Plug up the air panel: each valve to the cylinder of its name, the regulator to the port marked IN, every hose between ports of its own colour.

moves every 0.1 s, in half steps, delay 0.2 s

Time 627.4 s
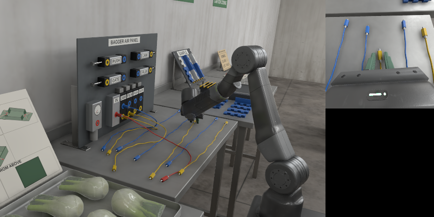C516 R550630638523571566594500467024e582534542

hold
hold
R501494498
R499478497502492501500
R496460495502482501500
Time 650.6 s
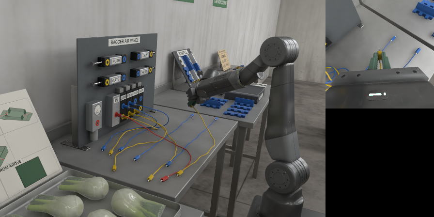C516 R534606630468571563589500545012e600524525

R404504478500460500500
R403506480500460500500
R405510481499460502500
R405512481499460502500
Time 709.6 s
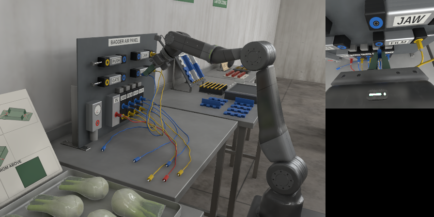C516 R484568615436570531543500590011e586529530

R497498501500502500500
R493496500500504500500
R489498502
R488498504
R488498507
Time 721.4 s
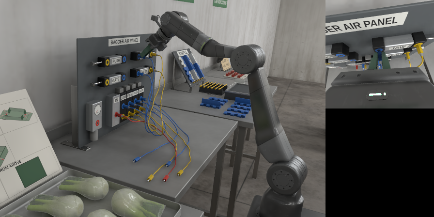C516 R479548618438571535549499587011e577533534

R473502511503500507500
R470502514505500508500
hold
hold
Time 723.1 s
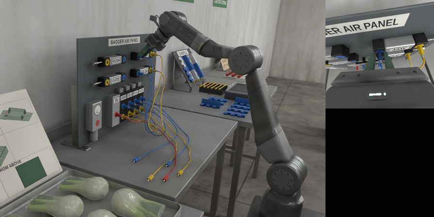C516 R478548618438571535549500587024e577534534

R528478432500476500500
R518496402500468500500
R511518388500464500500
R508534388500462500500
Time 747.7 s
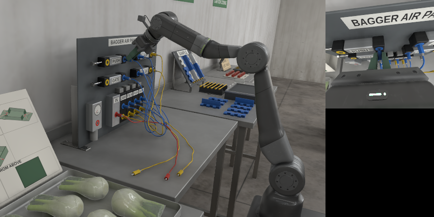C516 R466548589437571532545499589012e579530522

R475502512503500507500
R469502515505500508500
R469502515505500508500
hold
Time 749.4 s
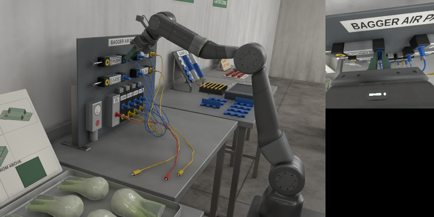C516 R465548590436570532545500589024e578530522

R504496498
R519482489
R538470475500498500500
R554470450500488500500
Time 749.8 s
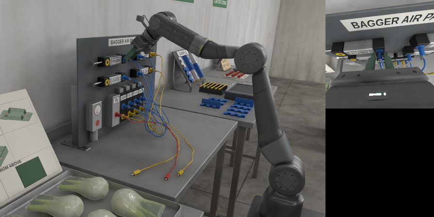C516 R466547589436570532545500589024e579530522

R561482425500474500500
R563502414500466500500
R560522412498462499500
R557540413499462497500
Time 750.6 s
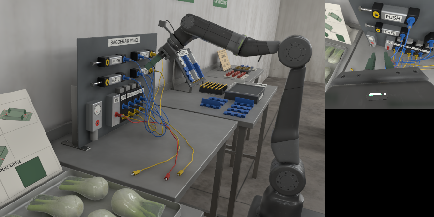C516 R490555557429570501501499600024e611521508

R545574431499462497500
R544576433501462498500
R544578433500462500500
R544578433498462499500
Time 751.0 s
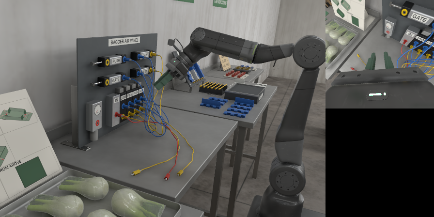C516 R501573539432570479469499595024e620520505

R543578435498462499500
R541578434500462500500
R541580434501462498500
R543580435501462498500
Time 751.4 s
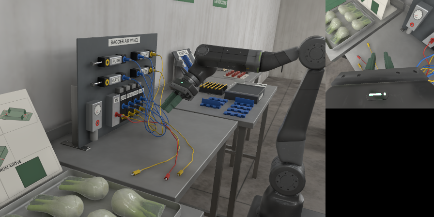C516 R510590525441570460444499583024e622521504

R543578435500462500500
R542578432498462499500
R539578432499462497500
R534574436500464500500
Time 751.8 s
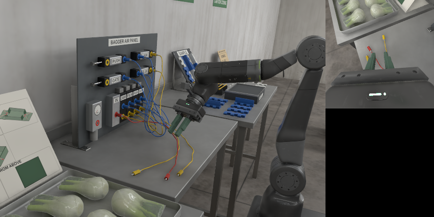C516 R518606512453570447425500566024e620520505

R529568445500468500500
R517556463500474500500
R504540479500482500500
R499522490
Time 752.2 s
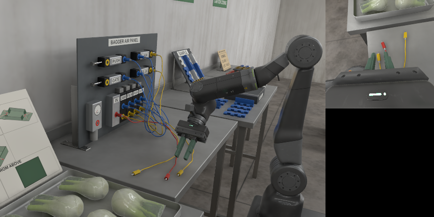C516 R524622500468570437411500545024e611521507

hold
hold
hold
hold
hold
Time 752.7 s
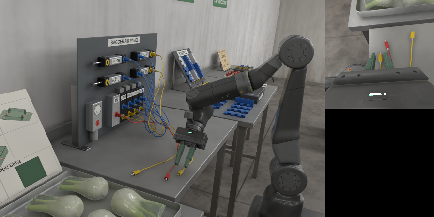C516 R523623499469571436410500544024e608521508

R499500502
R497500501
hold
R500498500
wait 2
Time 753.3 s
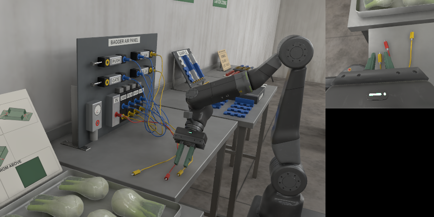C516 R523623499469571436410500544024e607521508

R502514501
R503530502500502500500
R502532501
R502526501
R502516501
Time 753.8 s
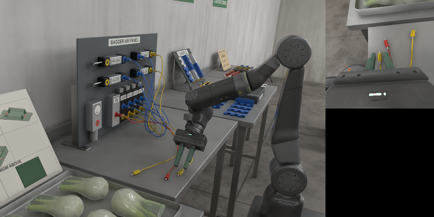C516 R523627499468570437410500544024e604522509

hold
hold
hold
R501498498500500500476
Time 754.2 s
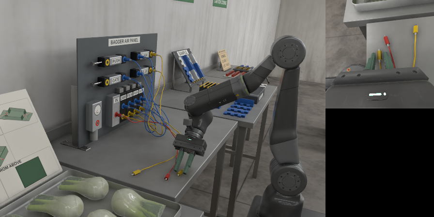C516 R523630499468571437410500544024e602522510

hold
hold
hold
hold
hold
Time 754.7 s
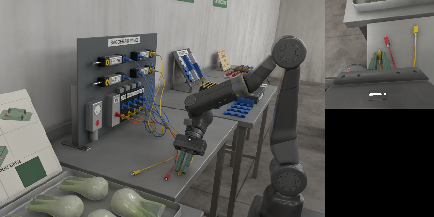C516 R523630499468571437410500544012e603522509

R499488502500504500500
R498464503500512500500
R489440510500522500500
R477424521500530500500
R466420530500536500500
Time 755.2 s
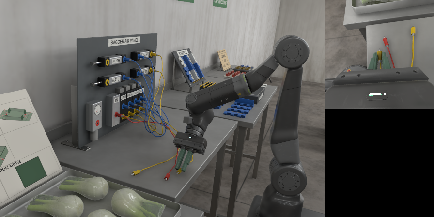C516 R523625500465571439413500550012e610521507

R456424538500538500500
R452428545500538500500
R448432550500538500500
R447434552499540502500
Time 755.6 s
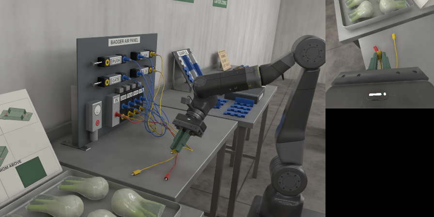C516 R515608507450571450430500571012e620521505

R446438553499540502500
R447440556502538501500
R444442557502538501500
R443442558500538500500
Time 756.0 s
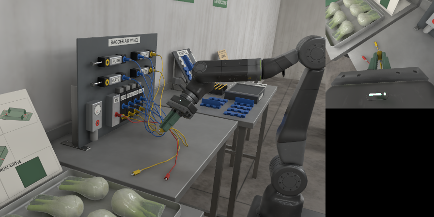C516 R502593520436571469456500590012e621521505

R443446558500540500500
R442448560500540500500
R440450559502538501500
R439452561501538503500
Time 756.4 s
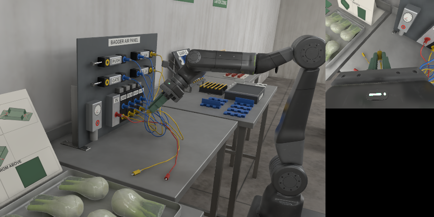C516 R491582531431571486481500598012e615521506

R437454559499540502500
R436458558500540500500
R431464558502538501500
R431474555502538501500
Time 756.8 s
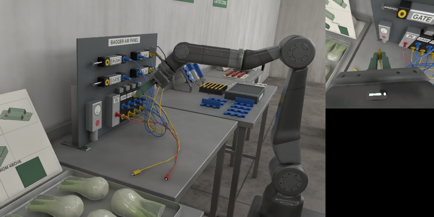C516 R475571546430571509513500599012e602522508

R431486551499536502500
R440496540499530502500
R458504525502520501500
R475504512502512501500
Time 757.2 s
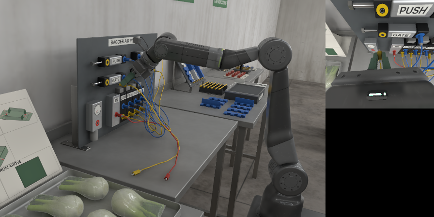C516 R462567556434571525536500593012e585526511

R492502505
hold
hold
hold
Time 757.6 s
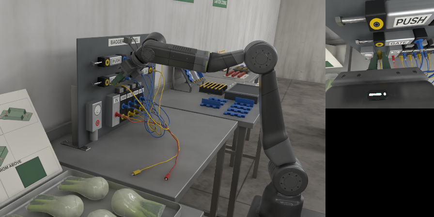C516 R457568559436571531543500590012e581528511

hold
hold
R506498499
hold
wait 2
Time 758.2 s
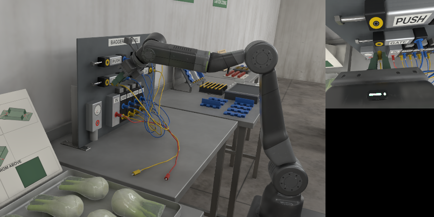C516 R457568559436571531543500590012e582528511

R495496504500502500500
R487496508501504503500
R485498509
R487498508
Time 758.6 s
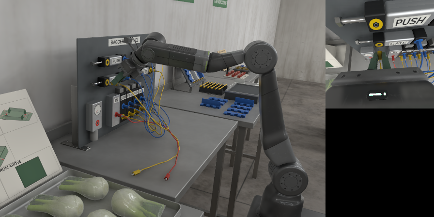C516 R456568560436570532544500590012e580528511

R488496507
R487498506
R482500510501500503500
R478500512504500505500
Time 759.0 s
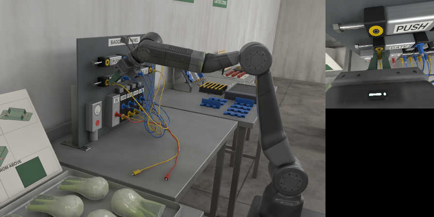C516 R453568561437571532545500589012e577530512

R471500515505500508500
R466502516503500509500
R469502515
R475502512
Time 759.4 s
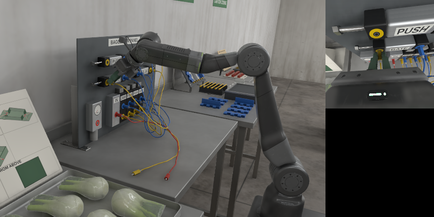C516 R451568562436570532545500589012e574531513

R485500509503500507500
R492500505502500504500
R500498500502500501500
R506498499500500500500
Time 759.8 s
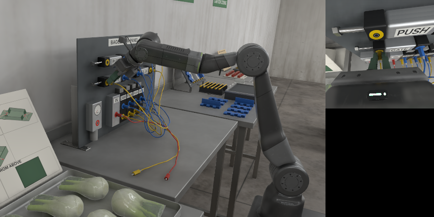C516 R451568562436570532545500589012e575530512

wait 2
R504498501500500500512
hold
R506498499
hold
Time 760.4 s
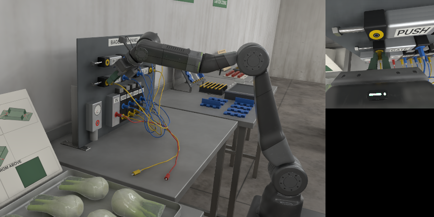C516 R451568562436570532544500590012e576530512

hold
hold
R504496498
R518484490500492500500
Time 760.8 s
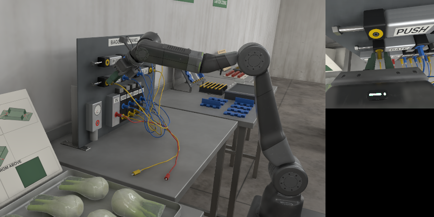C516 R452568562436570532545500590024e576530512

R535470480500484500500
R552466460500476500500
R560476441500470500500
R561494428500466500500
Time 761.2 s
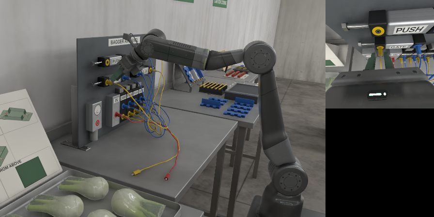C516 R458563557433570525535500594024e584527511

R556516422498464499500
R549536422498462499500
R545548424500462500500
R539558425500464500500
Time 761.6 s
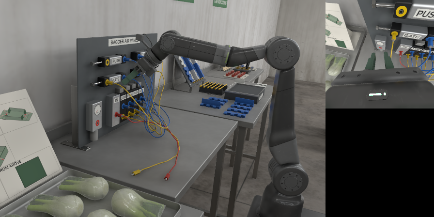C516 R470566540429570506508500600024e600522508

R534564429500464500500
R529570433499464497500
R528570435499464497500
R527574436500464500500
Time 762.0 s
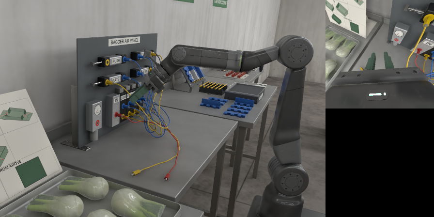C516 R477580525430570487481499598024e606521506

R527576436500462500500
R524576437498462499500
R522578440498464499500
R520580444500464500500
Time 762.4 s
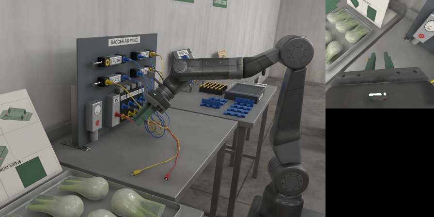C516 R483599509438570466452500588024e604522506

R517580444500462500500
R510576452500464500500
R503572462500470500500
R500558474501476498500
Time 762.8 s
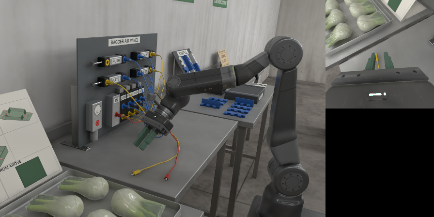C516 R486614499447570452433500574024e595523507

R497538486500484500500
R499518494500492500500
hold
hold
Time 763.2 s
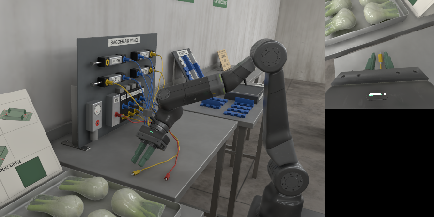C516 R485623495454571446424500565024e586526508

R502498501
hold
hold
hold
R500498500
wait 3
R503514502500504500500
R502528504500506500500
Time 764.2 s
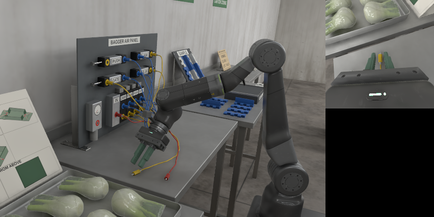C516 R485623495454571446424500565024e586526508

R503532502
R502526501
R503516499
hold
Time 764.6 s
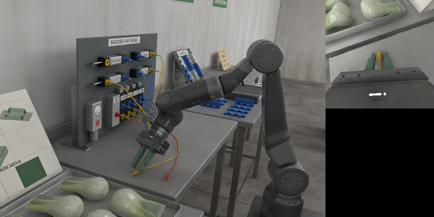C516 R485629495453571447426500567024e583527509

hold
hold
R502498501500500500476
hold
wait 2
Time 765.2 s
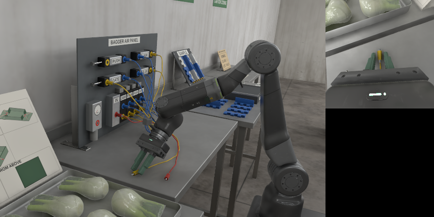C516 R485630496453571447426500567024e582527509

hold
hold
R500486500500504500500
R498464503500510500500
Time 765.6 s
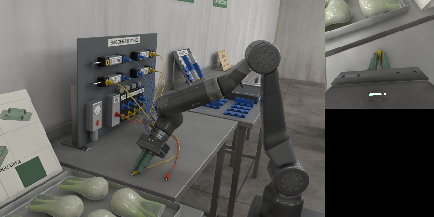C516 R485630496453571447426500567012e582527509

R494440517500518500500
R486424536500526500500
R482416550499532502500
R479414558499536502500
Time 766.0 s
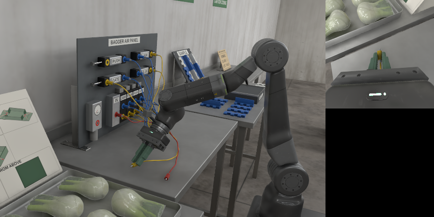C516 R483617501445571455437500578012e590525508

R480414561500536500500
R478414562502536501500
R480416563502536501500
R483416563500536500500
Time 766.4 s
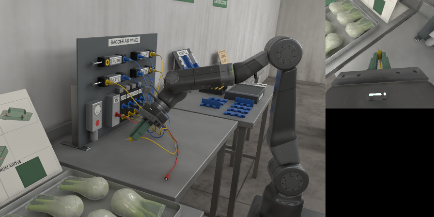C516 R478598514435571472460500592012e599522507

R483416563500536500500
R483414563500536500500
R483414563500536500500
R483416563502536501500
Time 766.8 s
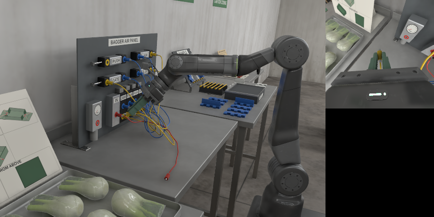C516 R475582526431571488483500598012e603522507

R480418563502536501500
R477418564499536502500
R473420566499536502500
R471424567500536500500
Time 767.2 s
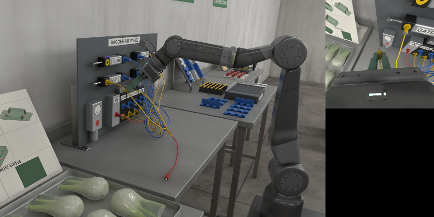C516 R470562542430571509513500599012e600522508

R466432564502534501500
R461444560502532501500
R460464550500526500500
R465488532500518500500
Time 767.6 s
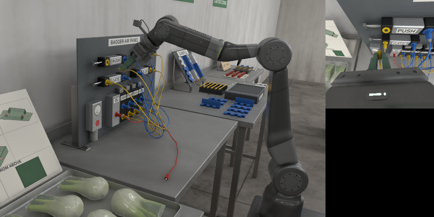C516 R463549554434571524535500594012e587526510

R476502515502510501500
R491502503
hold
hold
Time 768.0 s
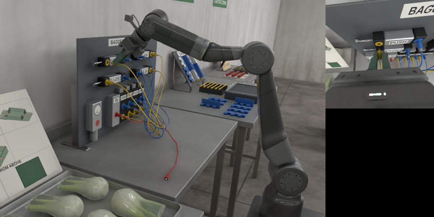C516 R457548559436571531543500590012e579529511

hold
hold
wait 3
R496498502500502500500
R490498505502504501500
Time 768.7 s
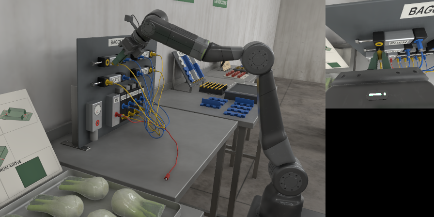C516 R457548559436571531543500590012e579529511

R486500507
R488500507
R487498508
R487496508
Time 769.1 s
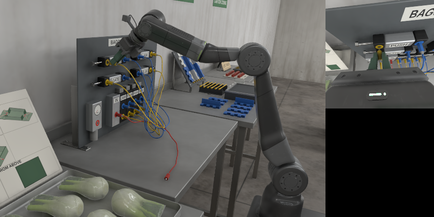C516 R454549561437570532544499590012e575530512

R485498509501500503500
R478498512503500507500
R472498513503500509500
R469500515503500509500
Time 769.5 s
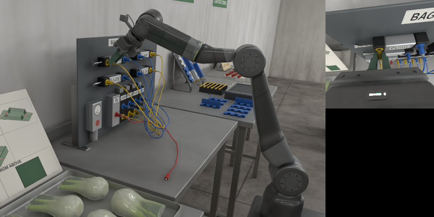C516 R452548561437571532545499590012e572532513

R474500514
R475502512
R485502509503500507500
R493500503502500504500
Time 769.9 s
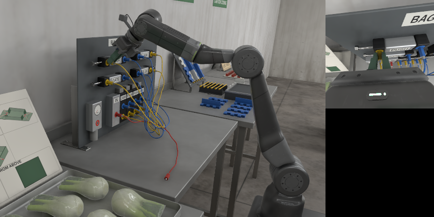C516 R452548562437571532544500590012e571533513

R502500501502500501500
R506500499500500500500
R506498499
hold
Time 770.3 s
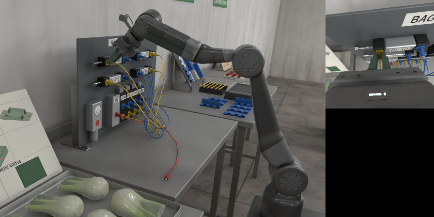C516 R452548562436570532544500590012e572531513

hold
R506498499500502500512
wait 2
R506498499
R512490496500496500500
